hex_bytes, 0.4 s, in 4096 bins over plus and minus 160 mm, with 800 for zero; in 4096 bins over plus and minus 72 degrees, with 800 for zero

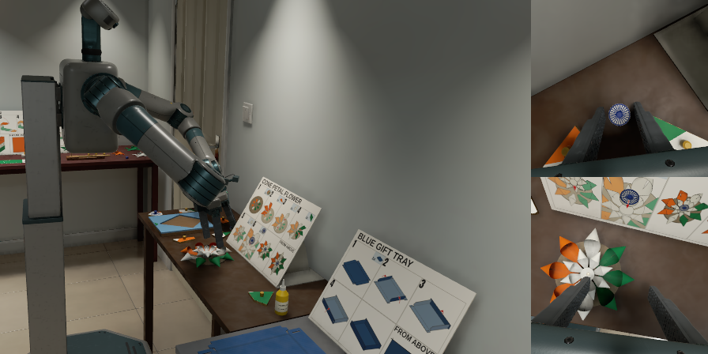R -143 662 1635, 18 98 6, 52 -4 -85, 96. L -88 740 2005, 40 91 4, 12 -1 -99, 48. Camera 758, 2 25 97, 100 -7 0

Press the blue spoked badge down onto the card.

7A4CC16A376A8557F13F282C80879D806801803C13
